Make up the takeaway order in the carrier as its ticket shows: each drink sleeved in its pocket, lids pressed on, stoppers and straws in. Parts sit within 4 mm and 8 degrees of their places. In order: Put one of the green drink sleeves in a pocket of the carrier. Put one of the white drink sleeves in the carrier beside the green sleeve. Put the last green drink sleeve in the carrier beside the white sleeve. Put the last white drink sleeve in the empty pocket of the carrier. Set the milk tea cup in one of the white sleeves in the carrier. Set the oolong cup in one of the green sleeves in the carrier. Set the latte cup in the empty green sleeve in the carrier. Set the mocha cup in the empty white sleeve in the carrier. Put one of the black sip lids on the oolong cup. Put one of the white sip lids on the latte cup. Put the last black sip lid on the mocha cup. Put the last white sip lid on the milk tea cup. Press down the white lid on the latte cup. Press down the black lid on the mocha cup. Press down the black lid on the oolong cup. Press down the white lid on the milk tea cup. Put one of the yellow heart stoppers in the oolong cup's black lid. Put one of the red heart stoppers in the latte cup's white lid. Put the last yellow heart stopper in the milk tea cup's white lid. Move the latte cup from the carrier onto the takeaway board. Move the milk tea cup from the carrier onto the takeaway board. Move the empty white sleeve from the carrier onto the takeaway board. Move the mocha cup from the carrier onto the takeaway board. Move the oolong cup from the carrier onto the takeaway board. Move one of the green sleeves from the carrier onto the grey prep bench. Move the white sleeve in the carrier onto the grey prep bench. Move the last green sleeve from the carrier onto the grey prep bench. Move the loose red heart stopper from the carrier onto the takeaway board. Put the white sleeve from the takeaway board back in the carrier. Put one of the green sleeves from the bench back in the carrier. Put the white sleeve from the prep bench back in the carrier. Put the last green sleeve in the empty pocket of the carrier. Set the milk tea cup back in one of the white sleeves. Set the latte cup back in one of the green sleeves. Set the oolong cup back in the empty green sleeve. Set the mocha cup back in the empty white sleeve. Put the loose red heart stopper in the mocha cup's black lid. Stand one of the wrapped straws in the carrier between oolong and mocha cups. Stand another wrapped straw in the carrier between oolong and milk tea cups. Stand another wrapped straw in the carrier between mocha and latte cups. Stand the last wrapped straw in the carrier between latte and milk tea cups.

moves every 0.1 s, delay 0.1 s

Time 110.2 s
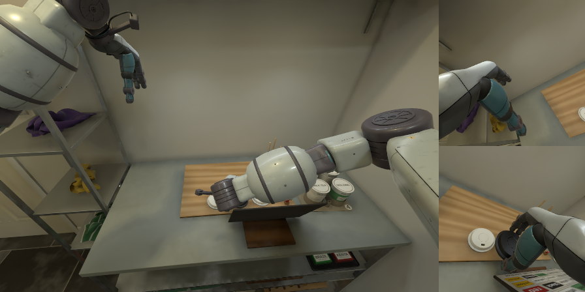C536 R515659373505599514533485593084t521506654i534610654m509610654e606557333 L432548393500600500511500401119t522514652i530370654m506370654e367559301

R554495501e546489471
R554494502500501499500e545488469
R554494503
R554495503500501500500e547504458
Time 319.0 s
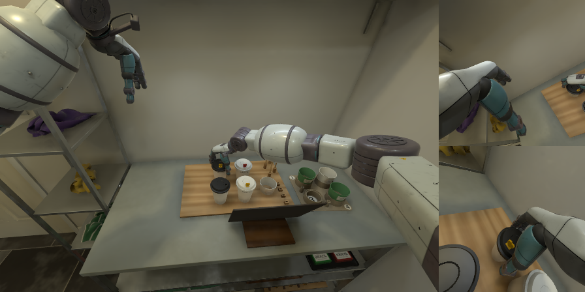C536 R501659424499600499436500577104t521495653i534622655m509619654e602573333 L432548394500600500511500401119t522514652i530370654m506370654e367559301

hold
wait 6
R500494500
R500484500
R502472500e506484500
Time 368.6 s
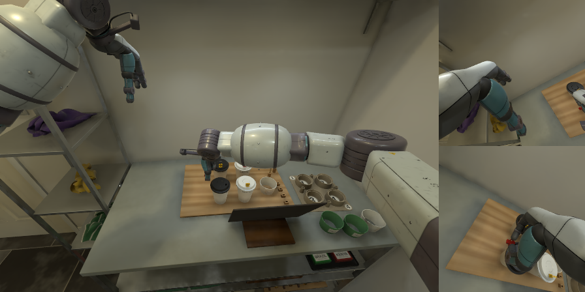C536 R485647392498599484508517598005t525539633i527573636m508556581e596571336 L432548394500600500511500401119t522514652i530370654m506370654e367559301

R481532499e479518503
R489537499e485520499
R492539499e488520497
R493538499e489520497
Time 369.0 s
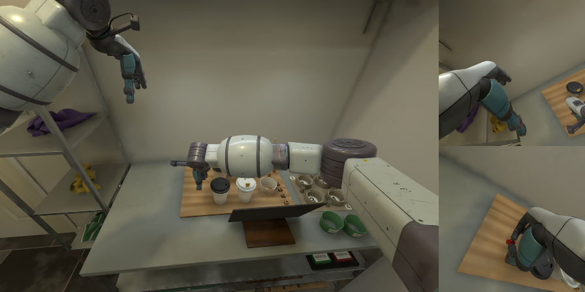C536 R477662391499598482508518598005t525539633i527573636m508556581e585579338 L432548394500600500511500401119t522514652i530370654m506370654e367559301

R493538498e488520497
R494533499
R496523501
R498513499
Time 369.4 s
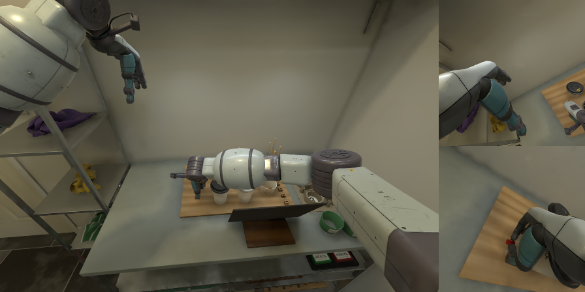C536 R474677391499598482508518598005t525539633i527573636m508556581e580587336 L432548394500600500511500401119t522514652i530370654m506370654e367559301

hold
hold
hold
R500501500
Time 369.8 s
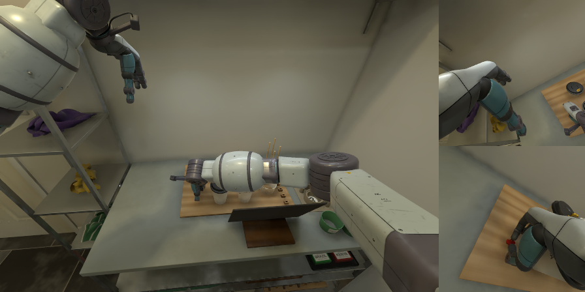C536 R474679391498598483508517598005t525539633i527573636m508556581e578589336 L432548394500600500511500401119t522514652i530370654m506370654e367559301

hold
hold
R501503500502500499500
R501506500504500499500
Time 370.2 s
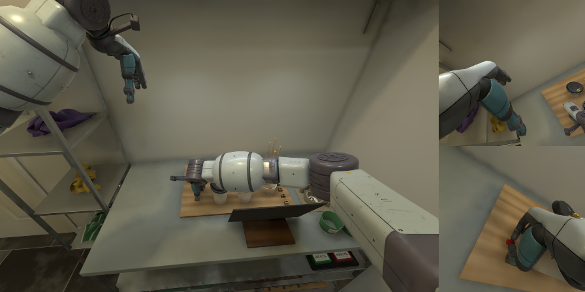C536 R474679391498599483508517598005t525539633i527573636m508556581e579589336 L432548394500600500511500401119t522514652i530370654m506370654e367559301

R500507500505500500500
R500507500504500500500
R501507500
R501507500501500499500
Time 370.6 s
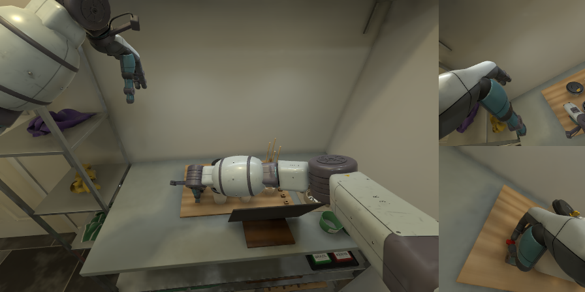C536 R474682391499599489508511599005t525539633i527573636m508556581e578591335 L432548394500600500511500401119t522514652i530370654m506370654e367559301

hold
hold
hold
R500500500
hold
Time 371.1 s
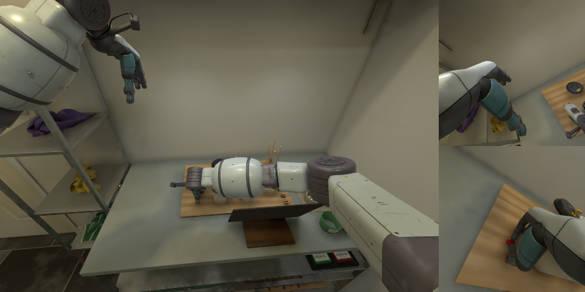C536 R474684391500599490508510599005t525539633i527573636m508556581e578592335 L432548394500600500511500401119t522514652i530370654m506370654e367559301

R500501500
R500502500
R500502500
hold
hold
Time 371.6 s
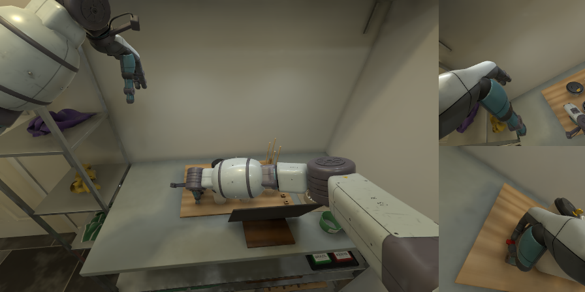C536 R474684391500599490508510599005t525539633i527573636m508556581e578592335 L432548394500600500511500401119t522514652i530370654m506370654e367559301

R500501500
R500502500e499498501
R500502500
hold
hold
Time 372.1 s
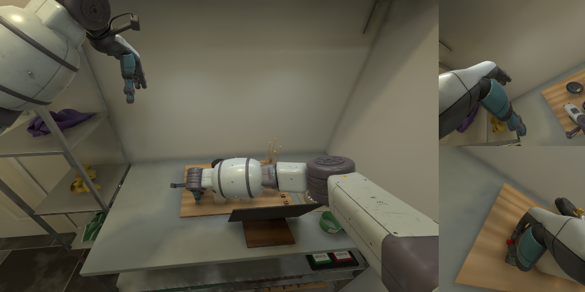C536 R474685391500599490508510599005t525539634i527573635m508556581e578591335 L432548394500600500511500401119t522514652i530370654m506370654e367559301

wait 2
R500500500t500502499i501498499
Rt500501500i500500501
Rt500499500i500501500
hold
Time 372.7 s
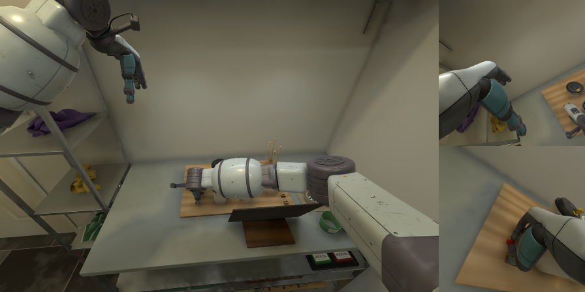C536 R474685391500599490508510599005t525539634i527573636m508556581e578591335 L432548394500600500511500401119t522514652i530370654m506370654e367559301

R500500500t500498500i500502500
R500498500t500498500
R500490500t500495500i499506500m500500501
R500480500t500492501i499510499m500499506
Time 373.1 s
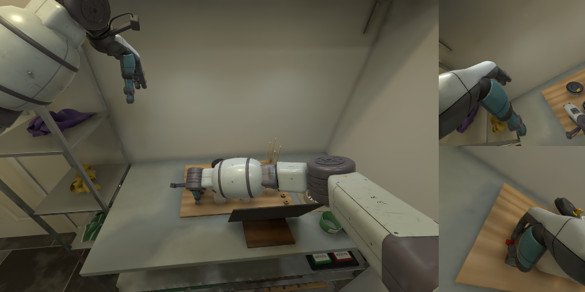C536 R474684391500599490508510599008t525537634i527575636m508556581e578591335 L432548394500600500511500401119t522514652i530370654m506370654e367559301

R500467500t500490501i498512499m500500507e507482505
R500457499t500493500i499509500m500500507e508477506
R500451500t499497499m500499506e508475506
R500450500t500500499m500499505e507475506
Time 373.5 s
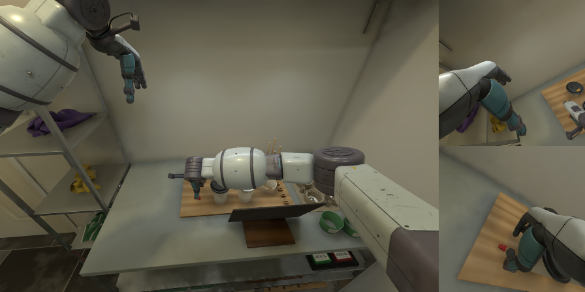C536 R474668391500600490508510599024t525527634i525587635m508555588e581585337 L432548394500600500511500401119t522514652i530370654m506370654e367559301

R500449501e507474506
R502450500500499500500t500501500e508474505
R510454500501496500500m500500501e517475501
R521461501502493500500e528478496
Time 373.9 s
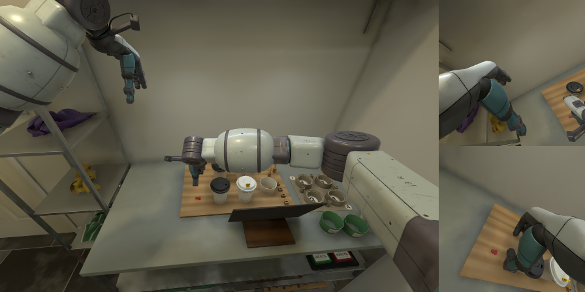C536 R475646391499600491507509599023t524528633i525588635m508554592e585573339 L432548394500600500511500401119t522514652i530370654m506370654e367559301

R530474501504489500500e539484490
R534487502506487501500e543490485
R529496501505489501500
R520498501503492500500
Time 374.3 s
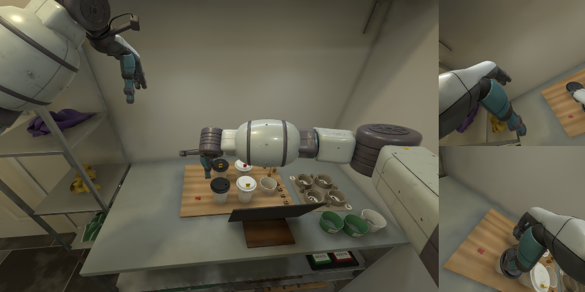C536 R488636392500600498491502600023t524528633i525588635m508554593e599566335 L432548394500600500511500401119t522514652i530370654m506370654e367559301

R510501500501496500500
R502501500
hold
hold
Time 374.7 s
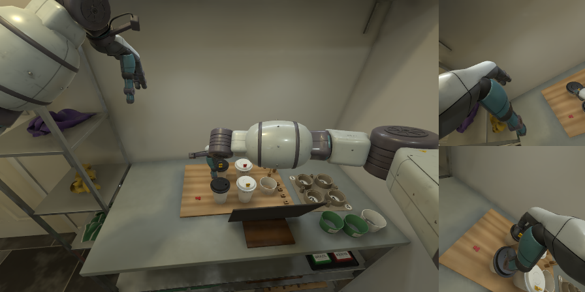C536 R492636392500600500485500599023t524528633i525588635m508554593e607566332 L432548394500600500511500401119t522514652i530370654m506370654e367559301

hold
Rt500497504i499505506m500500505
Rt500487515i501518517m499503525
Rt500473519i502532518m498528550
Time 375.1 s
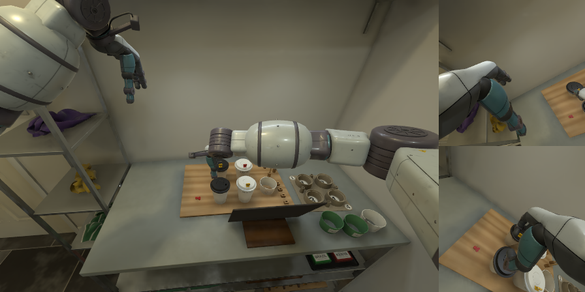C536 R492636392500600500486500599026t524526636i525592640m508554596e606566332 L432548394500600500511500401119t522514652i530370654m506370654e367559301

Rt498465513i505533510m500567553
Rt499474504i506517502m502564533
Rt498487500i507506500m503547510
Rt499494499i505503499m501520500
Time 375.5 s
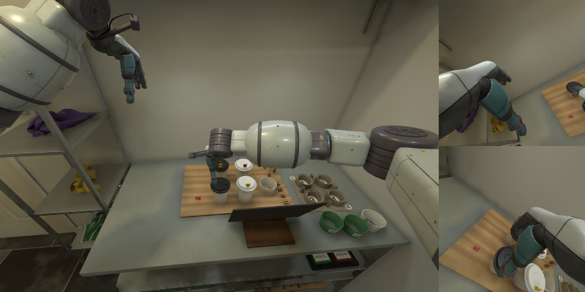C536 R492636392500600500486500599111t523490653i530626654m508617655e607566332 L432548394500600500511500401119t522514652i530370654m506370654e367559301

Rt499497499m500509500
hold
R501499500t500503501i500496501m500498500
R503495500500499500500t500507502i500492501m500494500
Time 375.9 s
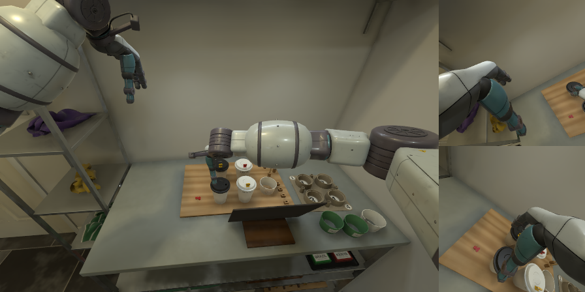C536 R492636392500600500486500599119t522486652i534629653m509630655e606566332 L432548394500600500511500401119t522514652i530370654m506370654e367559301

R508491499500498500500t500508501i500492501m500495500
R520495498500495500500i500495500m500495500
R532502497500492500500t500503500m500495500e532494482
R543507497500489500500t499502500i500498500m500498500e541494476
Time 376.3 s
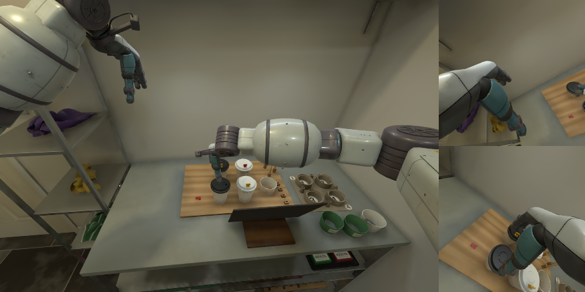C536 R498634392500600500480500598106t522495653i534620655m509623655e612564330 L432548394500600500511500401119t522514652i530370654m506370654e368559301

R549509499500487500500t500510502i500495501m500495500e545495471
R552512500499487501500t499500500i500501500m500499500e543496468
R551511503499487501500i500502500e539494468
R551511505500487500500t500495499e534493470
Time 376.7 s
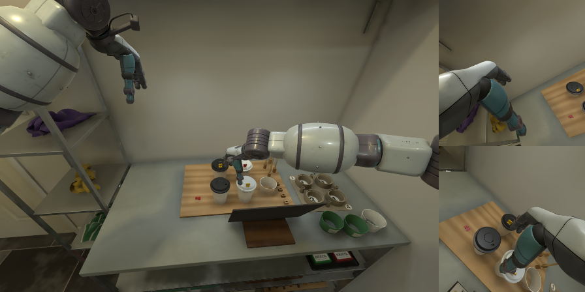C536 R519638391500600500462500592099t521499654i534618655m509619655e629562318 L432548394500600500511500401119t522514652i530370654m506370654e367560301

R550512507500486500500
R549511512499486501500
R549511516499487501500
R548513517500487500500
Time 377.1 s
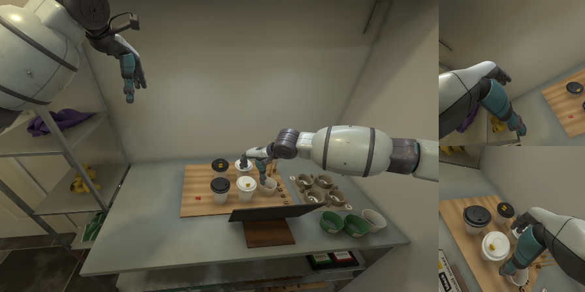C536 R541643395500600500443500582104t521496653i534620655m509620655e642559306 L432548393500600500511500401119t522514652i530370654m506370654e367559301

R546515518500488500500e508498490
R541519518500489500500
R533523516500491500500
R520530509500494499500
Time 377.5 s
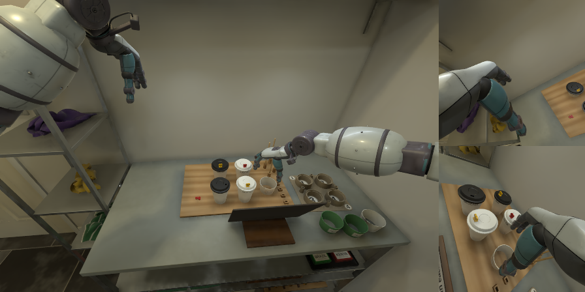C536 R560651403500600500430500571104t521496653i534620655m509620655e646559302 L432548394500600500511500401119t522514652i530370654m506370654e367559301

R508530504
R502524501
R501517500e496504504
R500508500
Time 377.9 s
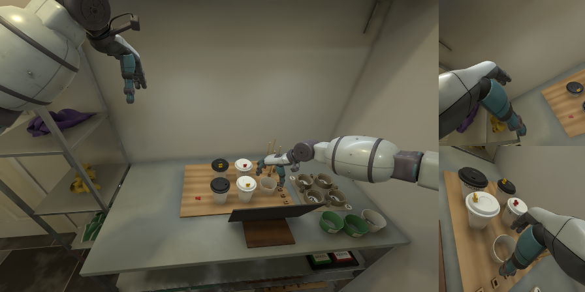C536 R564662405500600500427500568104t521496653i534620655m509620655e644565302 L432548394500600500511500401119t522514652i530370654m506370654e367559301

R500503499500499500500
hold
R500500500500500500500
hold
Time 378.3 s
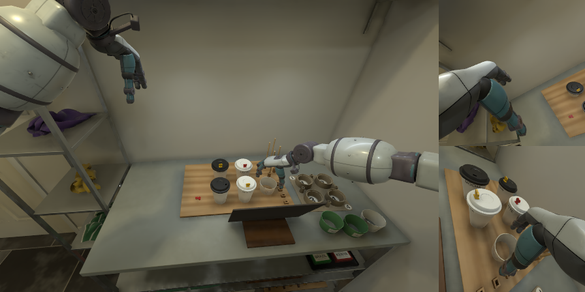C536 R564664405500600500427500568104t521496653i534620655m509620655e644565303 L432548394500600500511500401119t522514652i530370654m506370654e367559301

hold
R499513501t500501500i500499500m500498500
R499525501t500504500i500496500m500495500
R499525501t500508500i500492500m500492500
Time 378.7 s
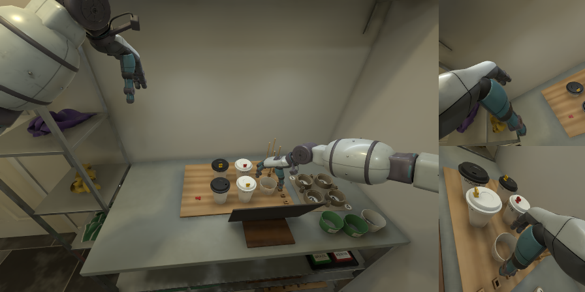C536 R564667405501600500427500568102t521496653i534619655m509619655e643566304 L432548394500600500511500401119t522514652i530370654m506370654e367559301

R500515502501500500500t500510500i500490500m500490500
R500507500t500510500i500491500m500495500
Rt500503500i500496500m500495500
Rt500503500i500497500m500496500
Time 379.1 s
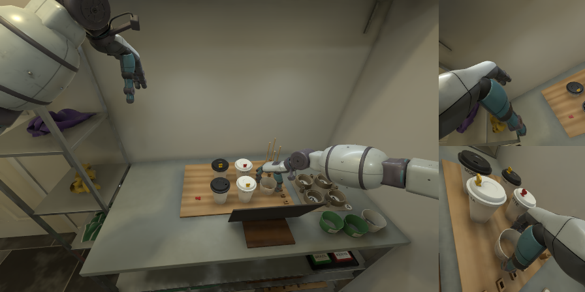C536 R563673405500600501427500568081t522508654i534608655m509610655e641570304 L432548394500600500511500401119t522514652i530370654m506370654e367559301

Rt500501500i500500499m500499500
Rt500505500i500498500m500498500
Rt500501500i500499500
Ri500498500
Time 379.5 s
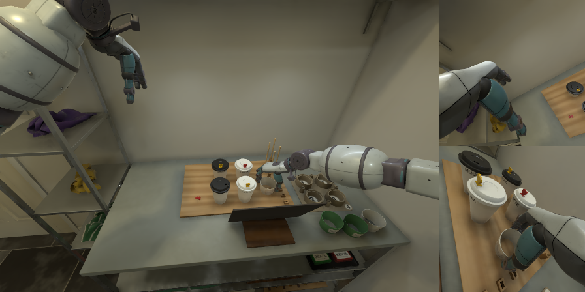C536 R563673405501600501427500568077t522510654i534607654m509607655e641570304 L432548394500600500511500401119t522514652i530370654m506370654e367559301

R500499500t500504500i500496500m500497500
R502492500t500508500i500495500m500496499
R506484499
R519481495m500496500e513488488
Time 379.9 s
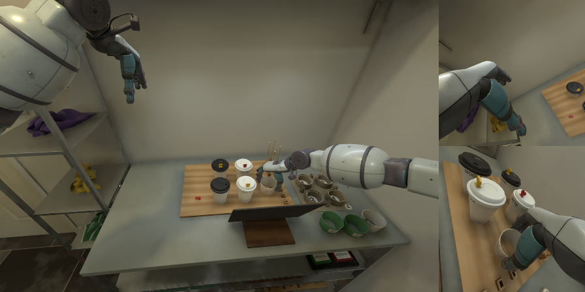C536 R564671405501600501427500568074t521510654i534605655m509605654e642570304 L432548394500600500511500401119t522514652i530370654m506370654e367559301

R533484490t500504500m500498500e519488480
R546487487t500502500i500498500e522491473
R552490486m500499500e523493470
R554490486t500501500i500499500e521493471
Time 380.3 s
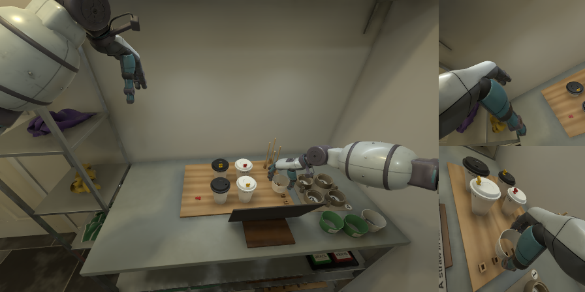C536 R580664401501600501427500568074t521511654i534604655m509605654e650565296 L432548394500600500511500401119t522514652i530370654m506370654e367560301

R553493484
R553490486t501500500
R553492486499500499500m501500500
R548497487
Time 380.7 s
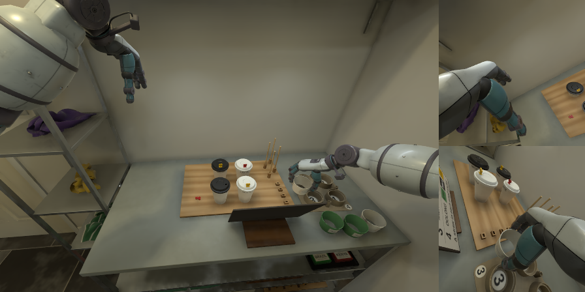C536 R603660394501600501427500568074t522510653i534604655m509605655e659562282 L432548394500600500511500401119t522514652i530370654m506370654e367559301

R540500490
R525507493
R513511497m499500500
R504508499
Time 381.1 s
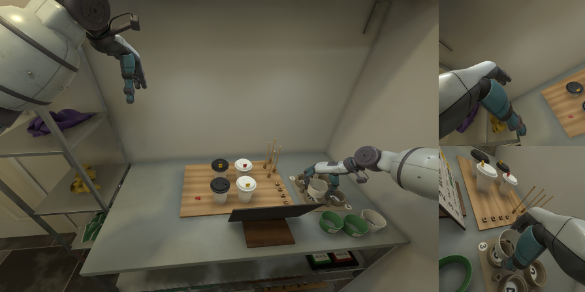C536 R618662390501600500427500568075t522510653i534604655m510605655e662562275 L432548394500600500511500401119t522514652i530370654m506370654e367559301

hold
Rt499500500
hold
R500501500
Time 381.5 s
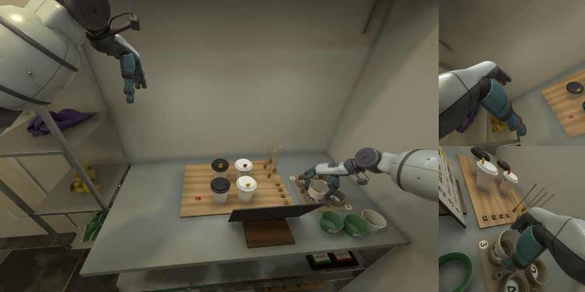C536 R619663390501600500427501568075t522509653i534604655m509605655e662562275 L432548394500600500511500401119t522514652i530370654m506370654e367559301

hold
hold
hold
R501503500499499500500
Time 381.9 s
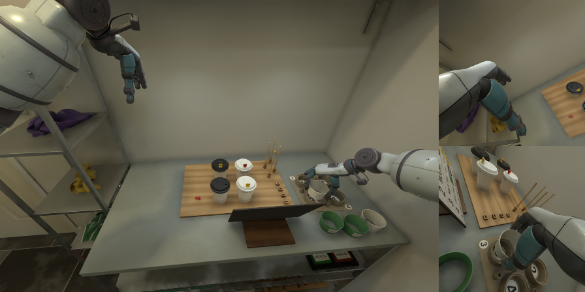C536 R619663390501600500427501568075t521509653i534604655m509605655e662562275 L432548394500600500511500401119t522514652i530370654m506370654e367559301

R501506500498499500500e497500506
R501508500498499500500e497500506
R500508500
R500509499t500501500
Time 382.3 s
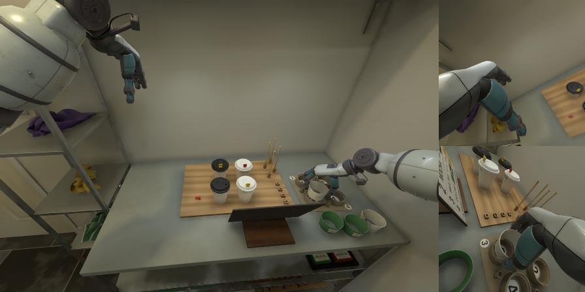C536 R619666390501600498426502567075t521509653i534604655m509605655e661563277 L432548394500600500511500401119t522514652i530370654m506370654e367559301

R501506500
hold
R500501500
hold
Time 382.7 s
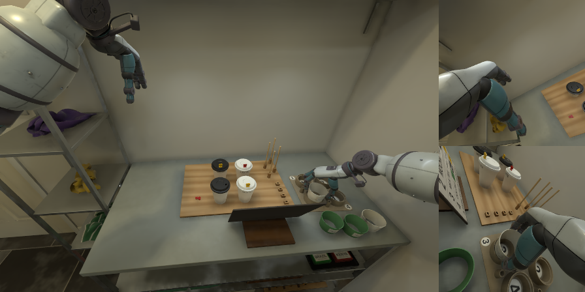C536 R619668390501600498426502567075t521509653i534604655m509605655e661564277 L432548394500600500511500401119t522514652i530370654m506370654e367559301

hold
hold
R500501500t500501500i499500500
Rt500499500i500501500
Rm500501500
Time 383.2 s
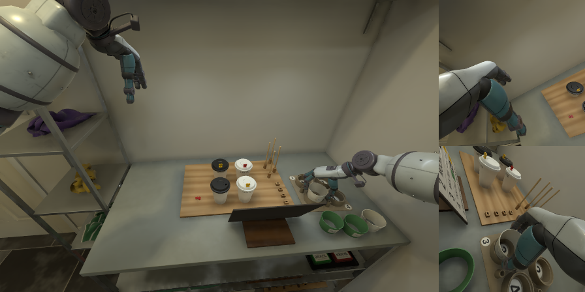C536 R619668390501600498426502567075t521509653i534604655m509605655e661564277 L432548394500600500511500401119t522514652i530370654m506370654e367559301

Rt500498500i500501500m500502500
Ri500502500m500502500
Rt500496500i500504500m500504500
R500498500t500493500i500508500m500508500
R500489500t500490500i500510500m500510500
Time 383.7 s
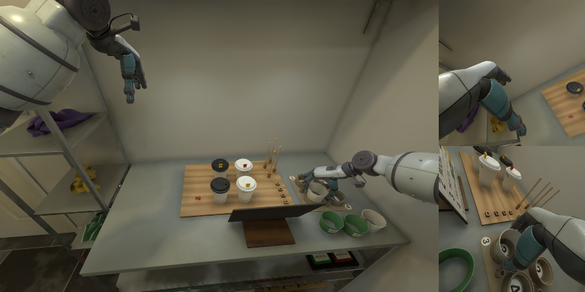C536 R619668390501600498426502567080t521507653i534607655m509607654e661564277 L432548394500600500511500401119t522514652i530370654m506370654e367559301

R500479499t500490500i500510500m500510500
R502473496500502500500t500495500
R506474491500504500500
R512482483500509501500i500501500
